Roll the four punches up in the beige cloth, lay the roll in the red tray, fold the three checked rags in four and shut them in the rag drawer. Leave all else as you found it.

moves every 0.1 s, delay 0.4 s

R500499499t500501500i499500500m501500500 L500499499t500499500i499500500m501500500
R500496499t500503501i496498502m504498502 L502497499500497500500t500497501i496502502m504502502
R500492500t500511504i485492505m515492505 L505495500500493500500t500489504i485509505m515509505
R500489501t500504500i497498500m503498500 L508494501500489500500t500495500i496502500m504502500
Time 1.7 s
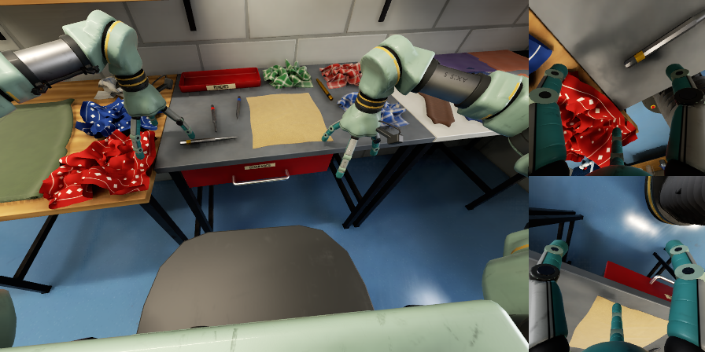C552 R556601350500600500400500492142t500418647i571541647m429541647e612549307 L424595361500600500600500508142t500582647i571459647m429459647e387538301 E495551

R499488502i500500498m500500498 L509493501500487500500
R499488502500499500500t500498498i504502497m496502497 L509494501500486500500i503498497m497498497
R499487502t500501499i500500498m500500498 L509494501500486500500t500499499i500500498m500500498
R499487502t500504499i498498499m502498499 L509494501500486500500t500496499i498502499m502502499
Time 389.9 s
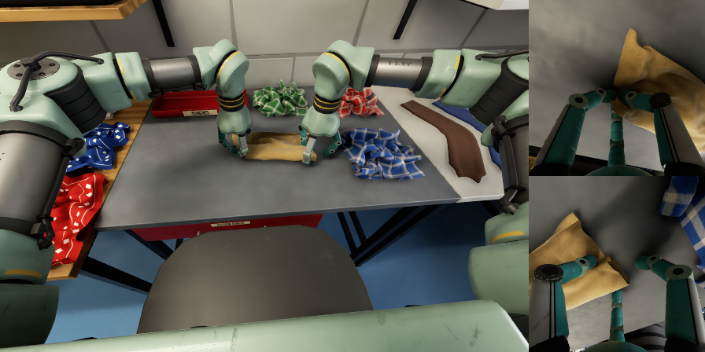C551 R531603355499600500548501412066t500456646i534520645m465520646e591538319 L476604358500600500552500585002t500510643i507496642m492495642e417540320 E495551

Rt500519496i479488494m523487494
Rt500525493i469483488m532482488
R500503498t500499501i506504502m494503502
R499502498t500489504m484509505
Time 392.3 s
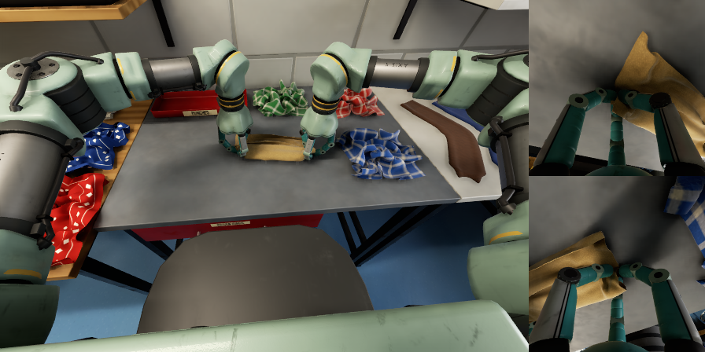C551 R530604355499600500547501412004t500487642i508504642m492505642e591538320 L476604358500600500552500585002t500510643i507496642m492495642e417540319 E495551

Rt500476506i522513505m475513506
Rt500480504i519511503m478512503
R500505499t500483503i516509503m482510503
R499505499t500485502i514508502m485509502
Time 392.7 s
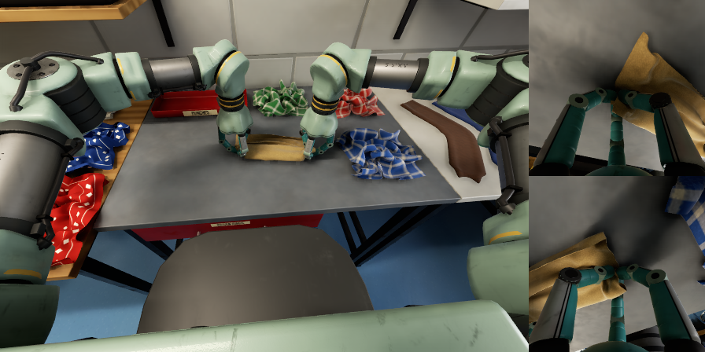C551 R535599353499600500548501412014t500483642i512507643m488507642e597533318 L481599356500600500552500586002t500510643i507496642m492495642e423535317 E495551

R498505499t500494501i505502501m495503501 Lm526515479
R497504498t500510498i487492497m514493497
Rt500522493i473484489m529484489
R497503499t500529488i463479480m538479480
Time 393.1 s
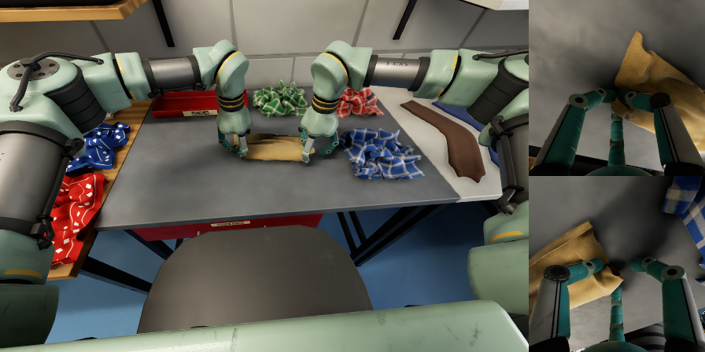C551 R530603355499600500547501412052t500466646i529517645m469517646e591538320 L475604358500600500552500585002t500510642i507496642m492495642e417540320 E495551

R499501499500499500500t500520492i475486486m526485486
R500500499t500507499i493496499m507496499
R500501499t500499503i500502504m500501504
R500502499t500499503i502503505m498502505
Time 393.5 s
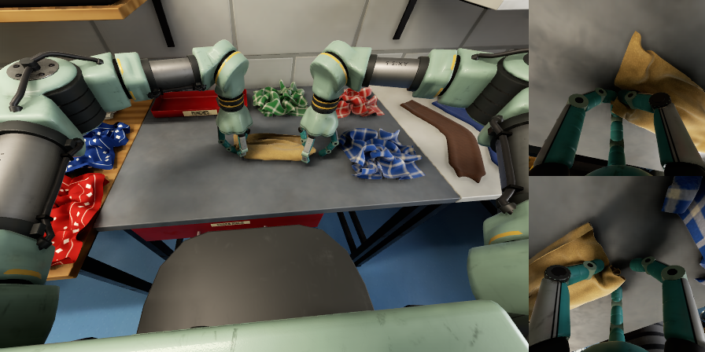C551 R529604355500600500547500412019t500480642i514508640m485509641e590538320 L475604358500600500552500585002t500510642i507496642m492495643e417540320 E495551

R500503499t500500503i500502504m499501504
Ri501501504m499501504
R500504498t500508500i491495497m508495498
Rt500512496i485491491m514492492
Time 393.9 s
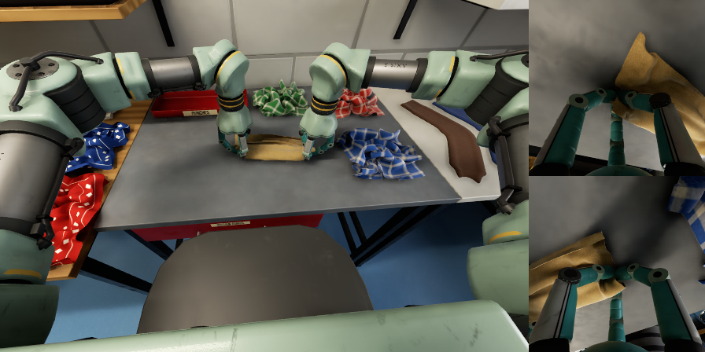C551 R535599353499600500548500412004t500487641i507503639m492504640e596533318 L481599356500600500552500586002t500510642i507496642m492495643e423535317 E495551

R500505498t500509497i488493493m511494494
R500504498t500496501i501500499m500500499
Rt500483503i515507503m487507503
Rt500479504i520510504m482510504
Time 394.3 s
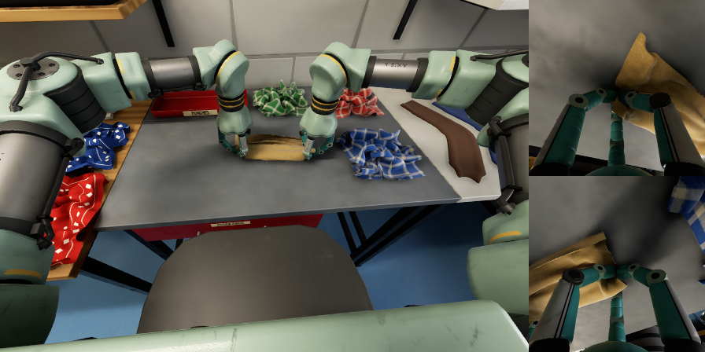C551 R529604355499600501548501412002t500490643i507504643m492505643e590538320 L476604358500600500552500585002t500510642i507496642m492495643e417540320 E495551

Rt500478505i521511504m480511505
Rt500481504i519510503m482510504
R500505499t500484503i516509502m484508503
R500504499t500485503i513508502m486508503
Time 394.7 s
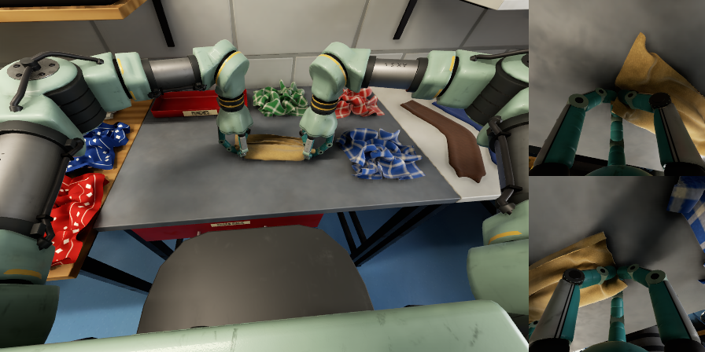C551 R529604355499600500548501412011t500486643i511507643m489507643e590538320 L476604358500600500552500585002t500510642i507496642m492495643e417540320 E495551

R499504499t500498501i500500501m500500501
R498504499t500512497i484491495m516491495
R497504499t500523492i470483487m529484487
Rt500526488i465480480m534481479
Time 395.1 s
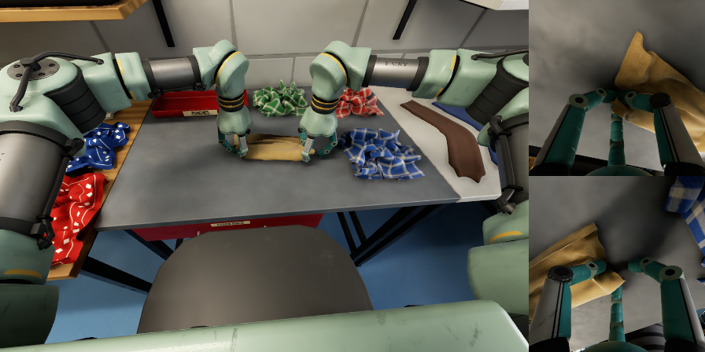C551 R529603355499600500547501412044t500471645i527515645m474514645e590538320 L475604358500600500552500585002t500510642i507496642m492495643e417540320 E495551

Rt500518491i477487486m523487485
R499500498t500508498i490495497m510494496
R499501498t500502501i497499502m504499501
R499502499t500500502i500501503m501500503
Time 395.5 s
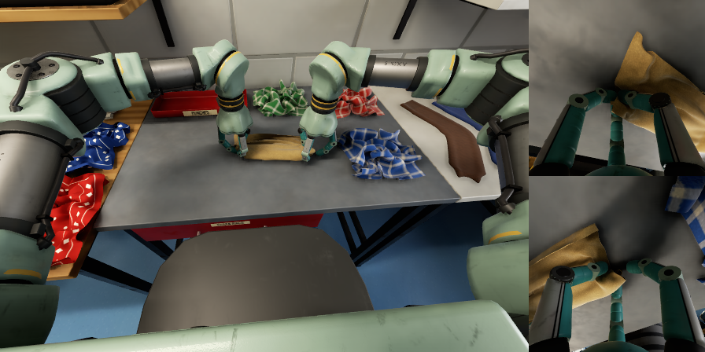C551 R529604355500600500548500412007t500486641i510505639m491505639e590539320 L476604358500600500552500585002t500510642i507496642m492495643e417540320 E495551

R500504499t500502502i499501503m502500503
Rt500501503i500501503m501500503
R500504498t500499503i501501502m499500502
R500504498t500494502i505503502m494503502
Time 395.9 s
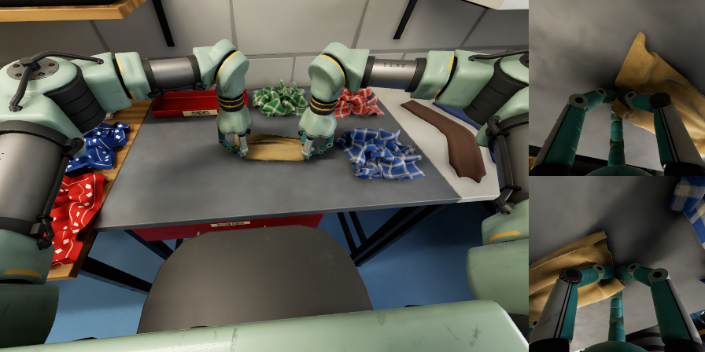C551 R534599353499600500548501412003t500488642i508503640m493504640e596533318 L481599356500600500552500586002t500510642i507496642m492495643e423535317 E495551

Rt500488503i510506503m489506503
Rt500486504i512507503m487506504
Rt500486504i512508503m486507504
R500504499t500487504i512507503m487507504
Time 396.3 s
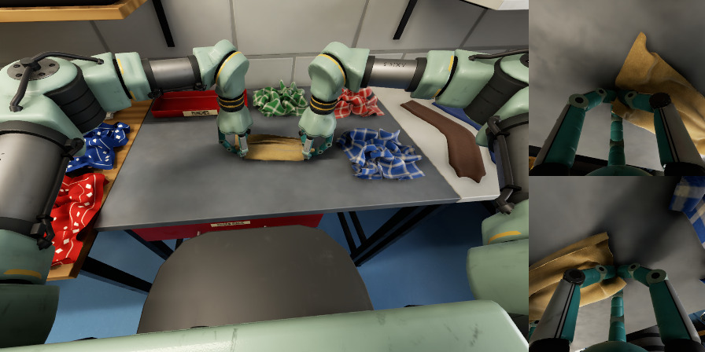C551 R529604355499600501548501412003t500490643i509505643m493505643e590538320 L476604358500600500552500585002t500510642i507496642m492495643e417540320 E495551

Rt500488504i510506503m488507504
R500504499t500488504i509505504m489506504
R499504499t500498502i500500501m499501501
Rt500508497i489493495m511494495
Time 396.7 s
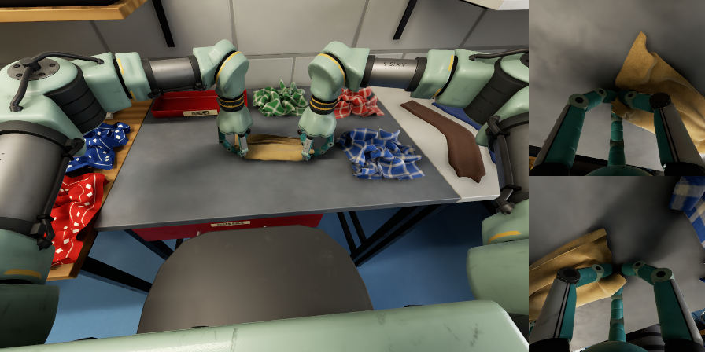C551 R529604355499600500548501412021t500481644i517510644m485509644e590538320 L476604358500600500552500585002t500510642i507496642m492495643e417540320 E495551

R498504499t500517492i478488488m521488488
R499503499t500518491i476486486m523487486
R499501499t500515492i481489487m519489487
R499501499t500510495i487493492m514492492
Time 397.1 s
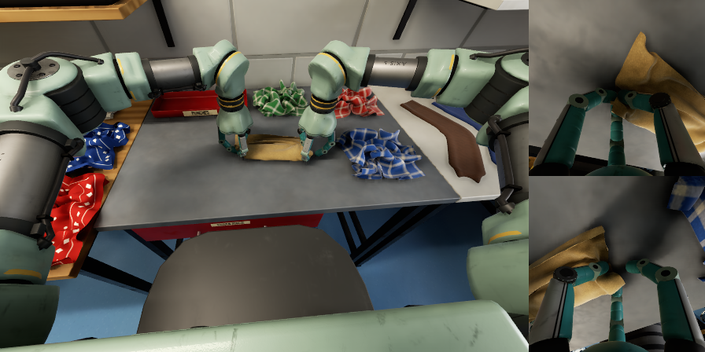C551 R529603355499600500548501412028t500479646i520512646m481511645e590538320 L476604358500600500552500585002t500510642i507496642m492495643e417540320 E495551

R499502499t500508497i489494494m511494494
R499503499t500506498i492496496m509495496
Rt500504499i494497498m507496498
Rt500502501i497499500m503498500
Rt500504499i493497497m507496497
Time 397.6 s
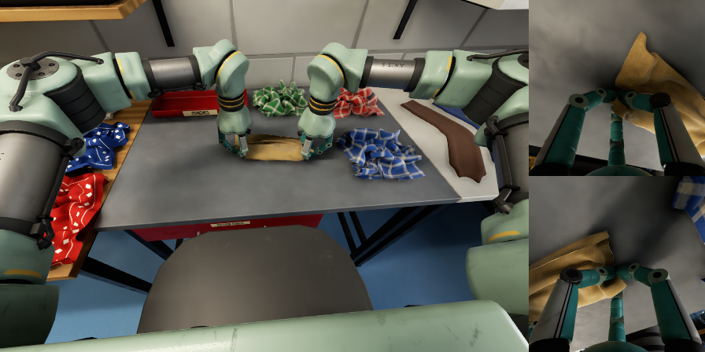C551 R534599353499600500548501412002t500490641i508504641m493504641e595533318 L481599356500600500552500586002t500510642i507496642m492495643e423535317 E495551

Ri493497497
R498504498t500510495i486492491m514491491
R498503498
Rt500516491i479488484m521487484
R498503498t500518490i477487482m523486482
Rt500518489i477487481m523486481
R498504498t500518489
R498504499m524485481
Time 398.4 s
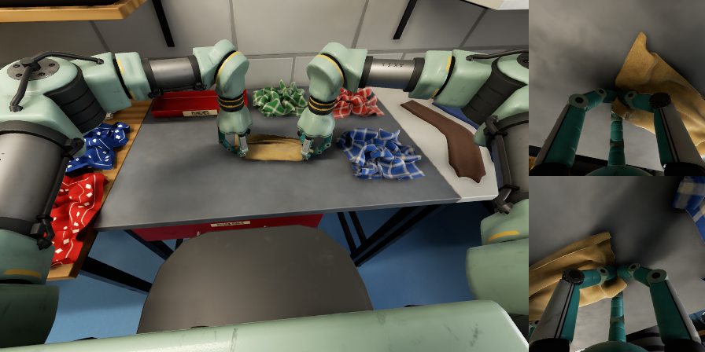C551 R528604355499600500548501412001t500491642i508504642m493505642e589538320 L476604358500600500552500585002t500510642i507496642m492495643e417540320 E495551

R497503499
hold
R497503498t500518489
hold
Ri476486481
hold
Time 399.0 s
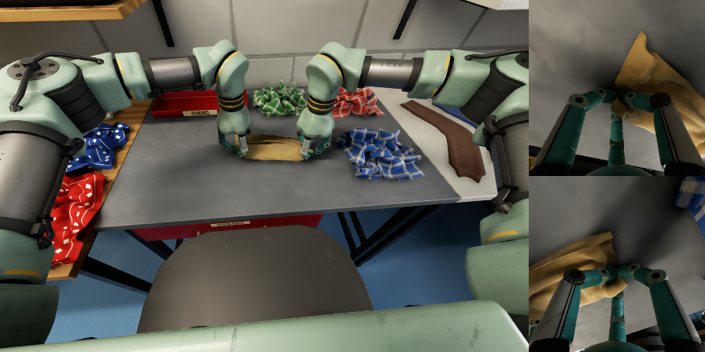C551 R527604355499600500548500412001t500491642i508505642m493505642e589538321 L476604358500600500552500585002t500510642i507496642m492495643e417540320 E495551

Rm524485480
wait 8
R498498499 L500498499
R498494499 L501494499
R498491499 L501490499
R499488499t500519488i476486480 L500488499
R499488498m524485480 L500488498
R499488498500500499500 L500489498
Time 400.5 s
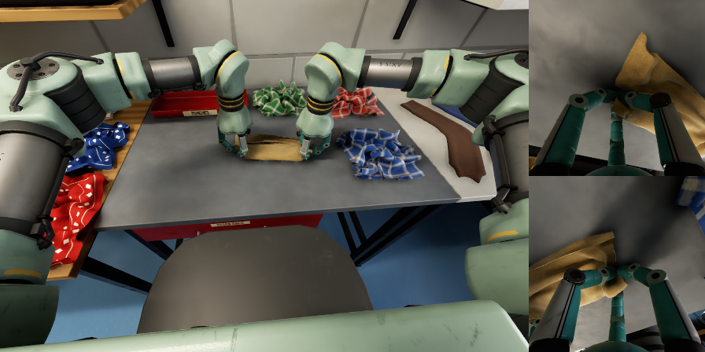C551 R527604355499600500548500412001t500491642i508505642m493505642e588538321 L476604358500600500552500585002t500510642i507496642m492495643e417539320 E495551

R499489499 L500490499
R499489499 L500490499
R499490499 L500489499
R499489499 L500489499
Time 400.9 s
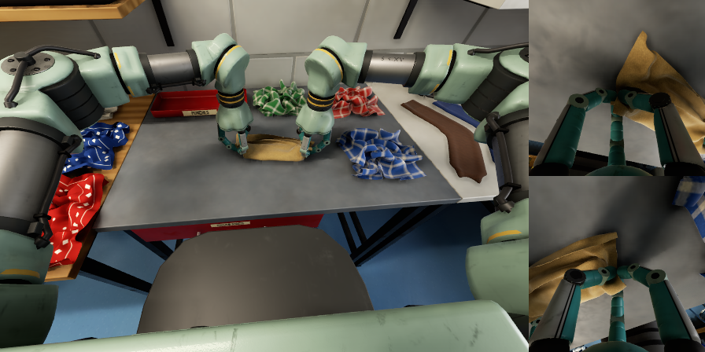C551 R532596352500600500548500412001t500491643i508505642m493505642e594531318 L481596355500600500552500586002t500510643i506496642m492495643e423532316 E495551

R499489499 L500489499
R499489499 L499490499
L499492499
hold
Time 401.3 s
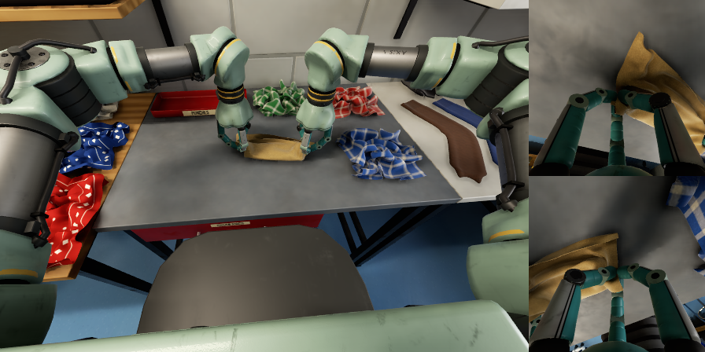C552 R532593352500600499548499412001t500491643i508505642m493505642e593529318 L482593355500600500552500586002t500510643i506496642m492495643e423530316 E495551

L499496498
hold
hold
hold
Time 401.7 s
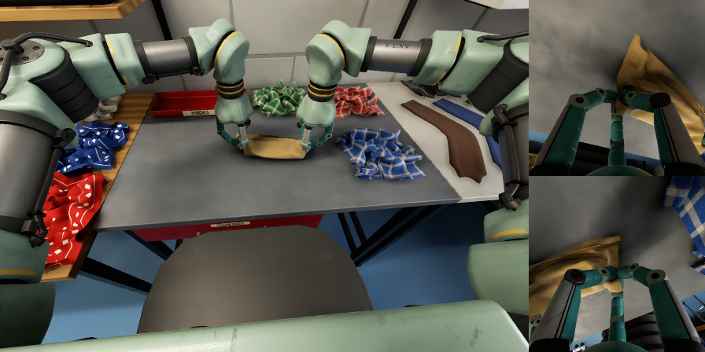C552 R532591352500600500548499412001t500491643i508504642m493505642e593527318 L482591355500600500552500586002t500510643i506496642m492496643e423529315 E495551

hold
hold
hold
L500498499
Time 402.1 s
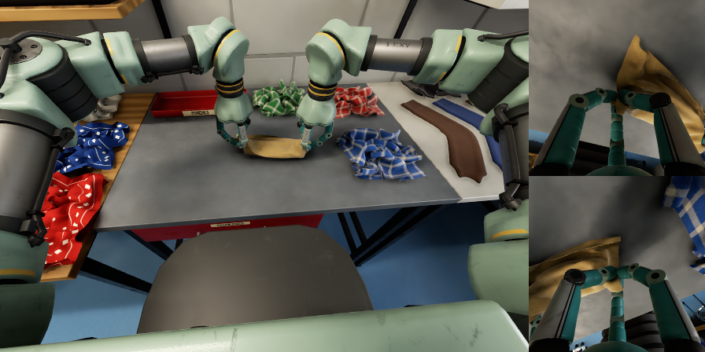C552 R532591352500600499548499412001t500491643i508504642m493505642e593527318 L482590355500600500552500586002t500510643i506496642m492496643e423529315 E495551

hold
hold
hold
hold
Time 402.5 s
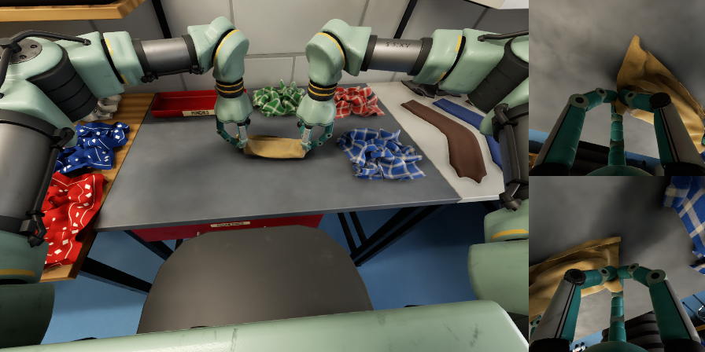C552 R532591352500600499548499412001t500491643i508504642m493505642e593527318 L482590355500600500552500586002t500510643i506496642m492496643e423529315 E495551

hold
hold
hold
R499492501500498500500 L498492500500499500500
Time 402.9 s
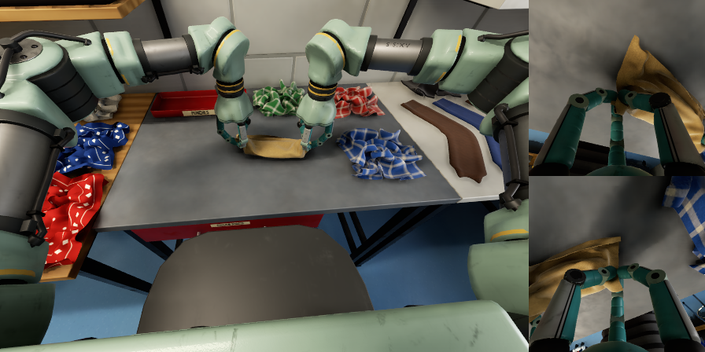C552 R532591352500600499548499412001t500491643i508504642m493505642e593527318 L482590355500600500552500586002t500510643i506496642m492496643e423529315 E495551

R498487504 L496487501500498500500
R496483506501497500500 L495484502500497500500
R495483508501497500500m525485479 L494484503500496500500
R495485509501497500500 L494486504i475514479
R495488510501497500500 L494489504501497500500
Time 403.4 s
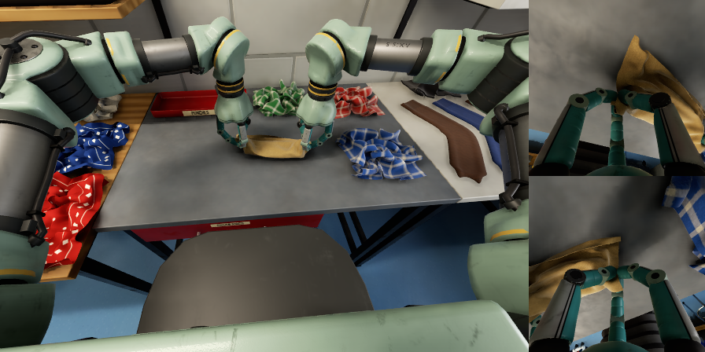C552 R532590353500600499549499413001t500491643i508504642m493505642e593527318 L482590355500600500551500586002t500510643i506496642m492496643e424528315 E495551

R495491510501497500500 L494491505501497500500
R494492510501497500500 L493493505501497500500
R494493511502497500500 L493493506501497500500
R493494512502497500500 L492494507502497500500
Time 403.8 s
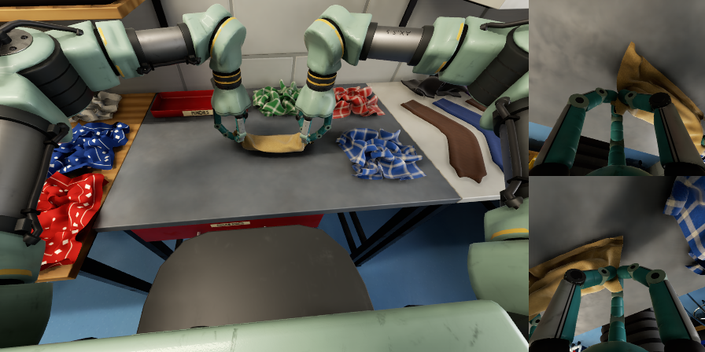C551 R531585356500600500552500415001t500491643i508504642m493505642e590524318 L480585357500600499548500588002t500510643i506496642m492496643e423525315 E495551

R493494513502496500500 L492494507502496500500
R492495513503496500500 L492495508503496500500
R492495514503497500500 L492495508503496500500
R491496515503497500500 L492496509503497500500
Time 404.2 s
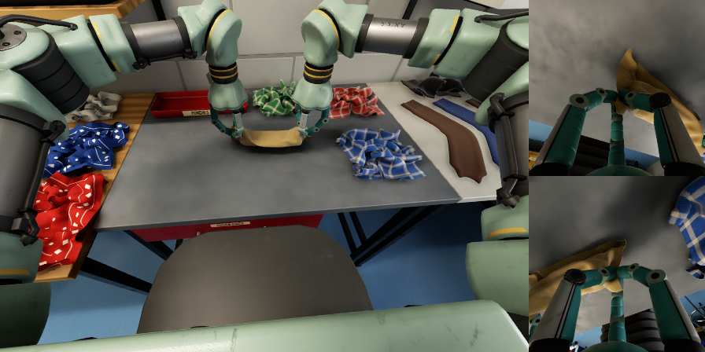C552 R529584360500600501555501416001t500491643i508504642m493505642e587523319 L478584359500600500545500589002t500510643i506496643m492496643e423524314 E495551

R491496516503497500500 L491496510503497500500
R491496516503497500500 L491497510504497500500
R493497511
R497497505502499500500 Lt500480488
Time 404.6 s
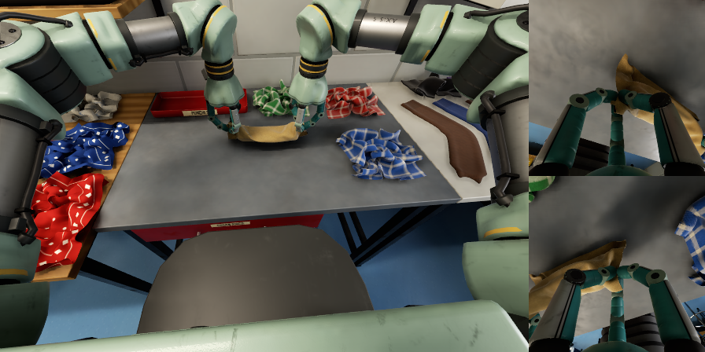C552 R526583364500600504558503419001t500491643i508504642m493505642e583522321 L476583362500600503541497591002t500510643i506496643m492496643e422524314 E495551

hold
L500497499
Li475515478
Lt500480487
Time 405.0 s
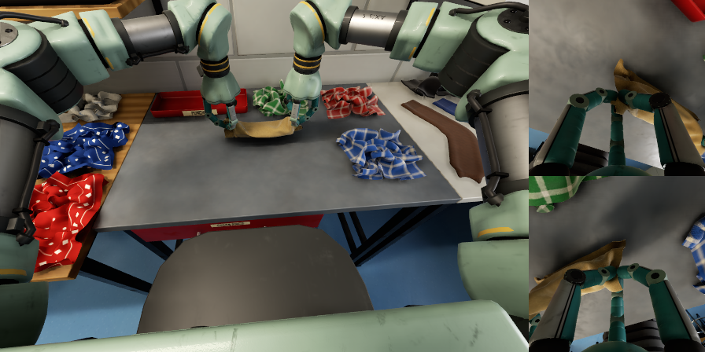C552 R524582370500600506560505421001t500491643i508504642m493505642e579522322 L473582365499600507539494592002t500510643i506496643m492496643e421524314 E495551

hold
L499498498 B500503500
B501507500
B501508500
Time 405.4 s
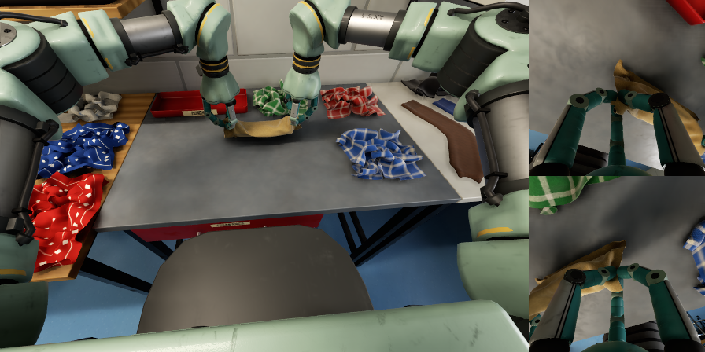C552 R524582370500600507561506421001t500491643i507504642m493505642e580522322 L473582366499600507539494592002t500510643i507496643m492495643e421524314 E495551

hold
hold
R502498498 B500501500
B500502499
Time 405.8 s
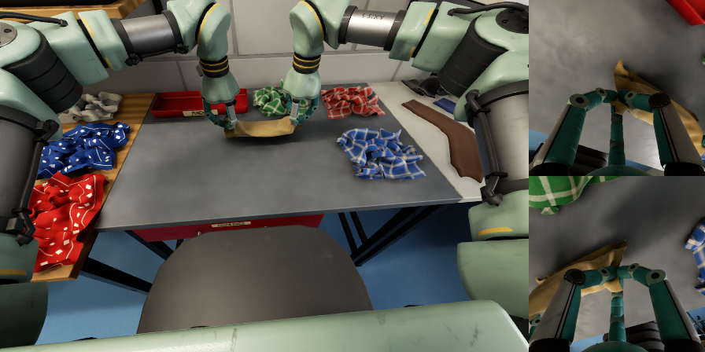C552 R523582370500600507561506421001t500491643i508504642m493505642e578522322 L472582366499600507539494592002t500510643i506496643m492495643e419524314 E495551

B501504499
B501505500
B501506500
B500506500
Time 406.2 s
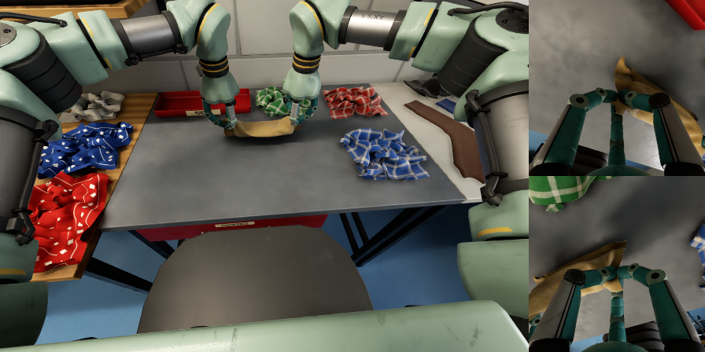C552 R523586372500600507560506420001t500491643i507504642m493505642e578526323 L472586368499600507539494592002t500510643i507496643m492495643e420528316 E495551

B501507500
B501508500
B501508500
L499498499 B501509500
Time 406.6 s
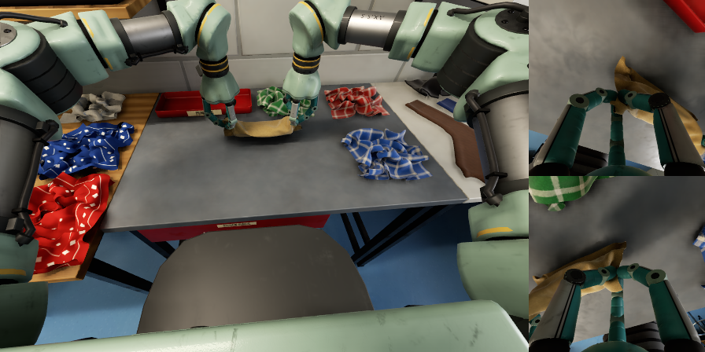C552 R521586372500600507560506420001t500491643i507504642m493505642e577526324 L471586368499600507539494592002t500510643i507496643m492495643e418528316 E495551

B501510500
B501510499
B501510500
B501510500
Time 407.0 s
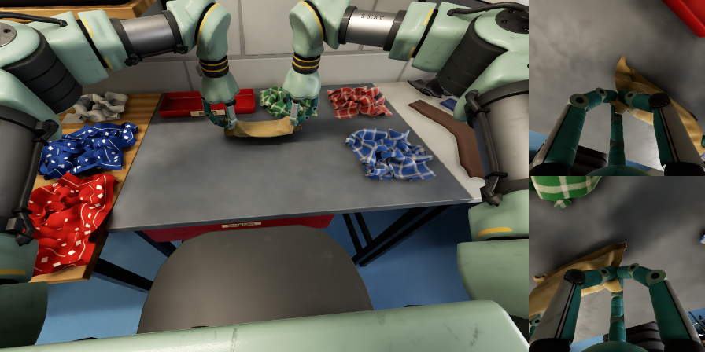C552 R525591373500600507560506421001t500491643i507504642m493505642e580531325 L474591369499600507539494592002t500510643i507496643m492495643e422532317 E495551

B501511500
B501511499
B502511499
B502511500
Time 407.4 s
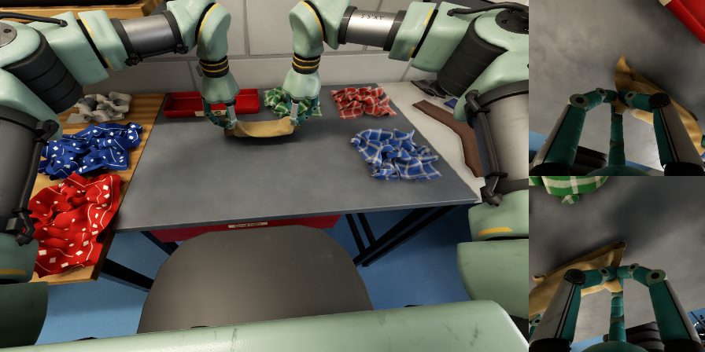C552 R528586372500600507561506421001t500491643i507504642m493505642e583526324 L477586367499600507538494592002t500510643i507496643m492495643e425527315 E495551

B501511500
B501511500
R500497498 B501510500
B501510500
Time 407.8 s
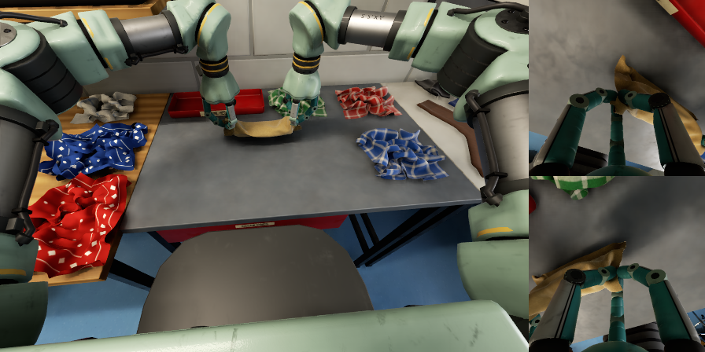C552 R521587371500600507561506421001t500491643i507504642m493505642e576527323 L471587366499600507538494592002t500510643i507496643m492495643e418529314 E495551

B501509500
B501509499
B501508500
B501508500
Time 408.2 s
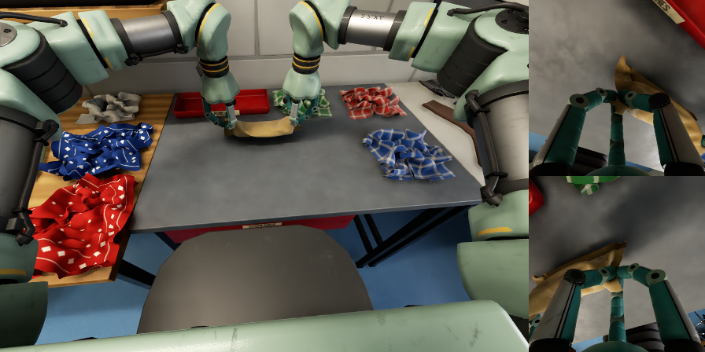C552 R522587370500600507561506421001t500491643i507504642m493505642e578527323 L472587366499600507538494592002t500510643i507496643m492495643e419528314 E495551

B501507500
B501506499
B501505500
B500505500
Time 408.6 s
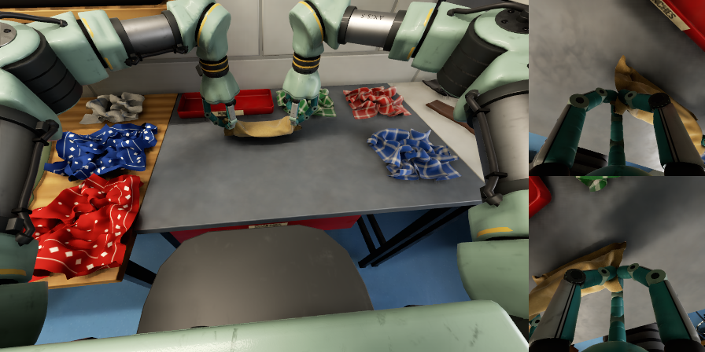C552 R523588371500600507561506421001t500491643i507504642m493505642e578528323 L472588367499600507538494592002t500510643i507496643m492495643e420530314 E495551

B500504500
hold
B500501500
hold
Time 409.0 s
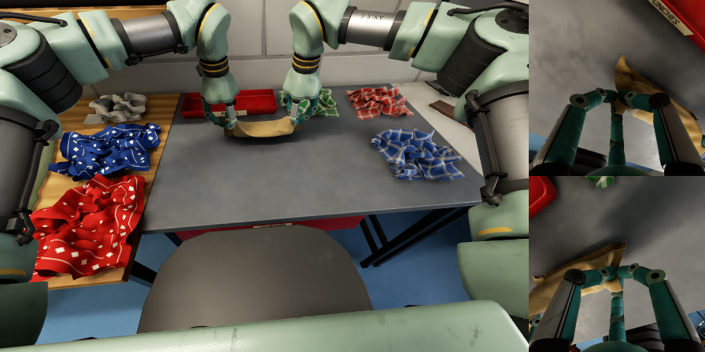C552 R524587372500600507560506420001t500491643i507504642m493505642e579527324 L473587368499600507539494592002t500510643i507496643m492495643e421529317 E495551

hold
hold
hold
hold
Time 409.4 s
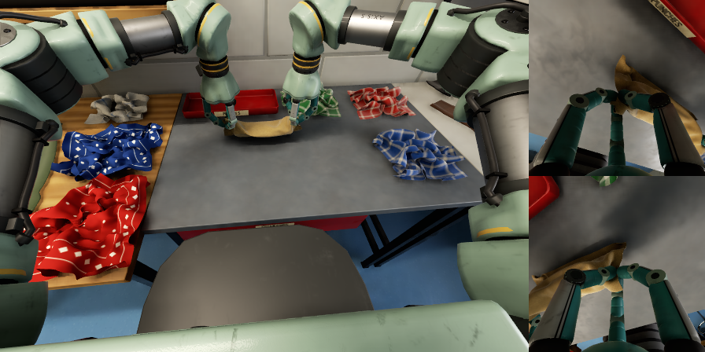C552 R524587372500600507560506420001t500491643i507504642m493505642e580527324 L474587368499600507539494592002t500510643i507496643m492495643e421529317 E495551

hold
hold
hold
hold
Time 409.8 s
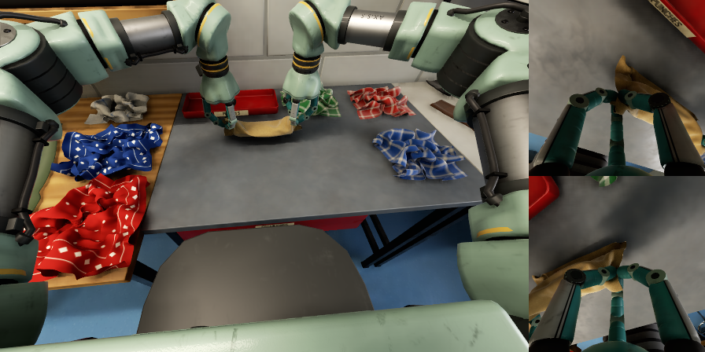C552 R524587372500600507560506420001t500491643i507504642m493505642e580527324 L473587368499600507539494592002t500510643i507496643m492495643e421529317 E495551

R500498499
hold
hold
R500498498
hold
hold
R500498499
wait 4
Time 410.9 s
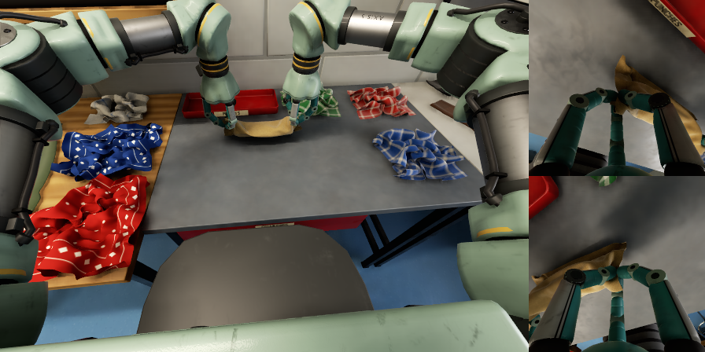C552 R524587372500600507560506420001t500491643i507504642m493505642e580527324 L473587368499600507539494592002t500510643i507496643m492495643e421529317 E495551

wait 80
R493496500 L492496500501500500500
R485494502501500500500 L485495502
R479493504502500501500 L479493504502500500500
R478492505 L477493505502500500500
R477493507503500501500 L473492508503499500500
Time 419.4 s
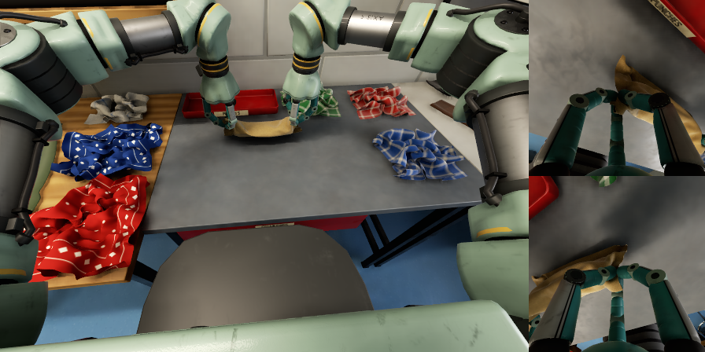C552 R524587372500600507560506420001t500491643i508504642m493505642e579527324 L473587368499600507539494592002t500510643i507496643m492495643e421529317 E495551

R475493508 L470492511503498499500
R474494509503499500500 L466492513504497499500
R474495510503499500500 L463492516504496498500
R499501498499500499500 L494501500500500499500 B500500500
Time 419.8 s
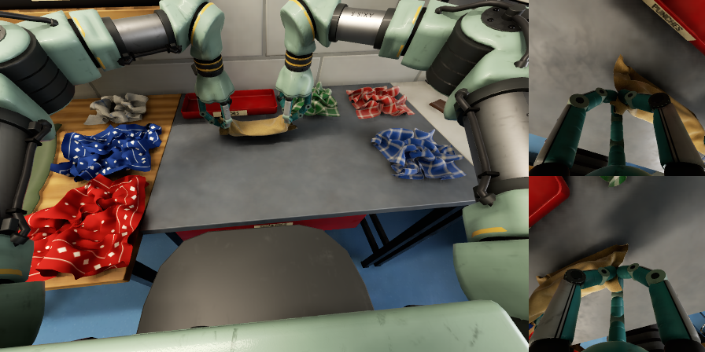C552 R518586374499600509560508420001t500491643i508504642m494505642e572527326 L469586369498600508541493591002t500510643i507496643m492495643e417528316 E495551

R506502495 L494501500
hold
hold
hold
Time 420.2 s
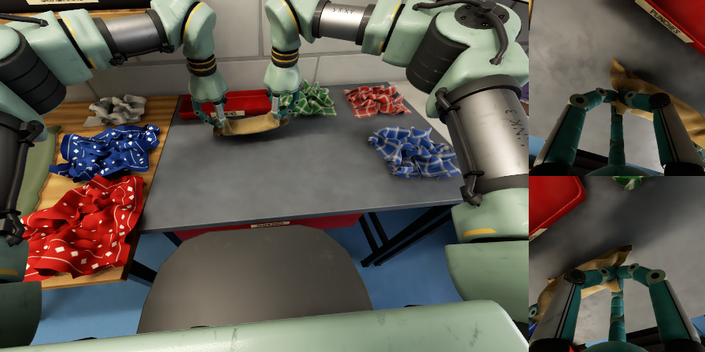C551 R506588374498599512560511421001t500491643i508504642m494505642e559530324 L462589367498600510543492590002t500510643i507496643m492495643e410532313 E495551

L500499497500500500500 B500500500
L502499495
L504498492
L505497491
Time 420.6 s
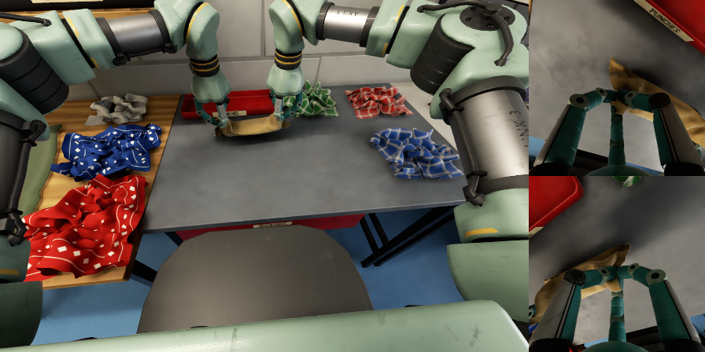C551 R511582375499600510561508421001t500491643i508504642m494505642e567524327 L465583369498599510543492590002t500510643i506496643m492495643e414525315 E495551

hold
hold
hold
hold
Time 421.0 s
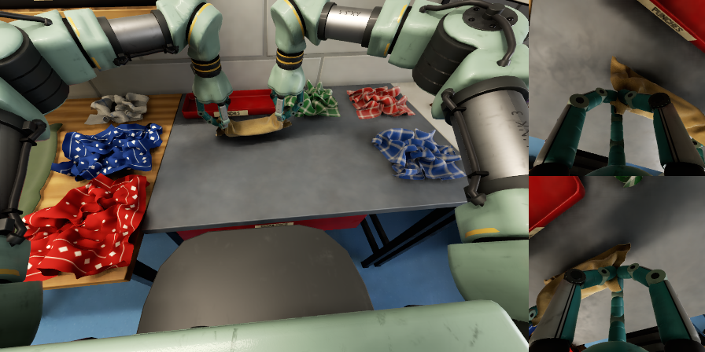C552 R514586376499600509560508420001t500491643i508504642m494505642e570527326 L469587368498600509544492590002t500510643i506496643m492495643e417528316 E495551

hold
hold
hold
R500497498 L500498498
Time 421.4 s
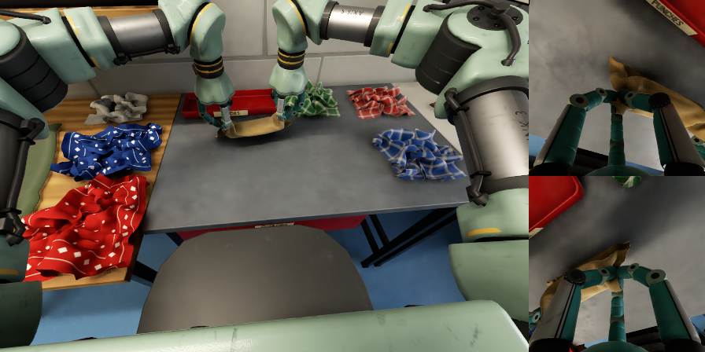C552 R515585375499600510560508420001t500491643i508504642m494505642e572527326 L471586367498600510544492589002t500510643i506496643m492495643e418527315 E495551

hold
hold
hold
hold
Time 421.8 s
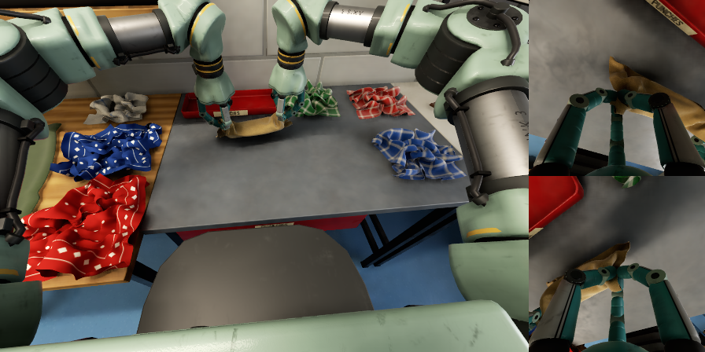C552 R515586375499600510560508420001t500491643i508504642m494505642e571527326 L470586367498600510544492590002t500510643i506496643m492495643e418527315 E495551

hold
hold
E502498
Rt500520487 E519482
E548454
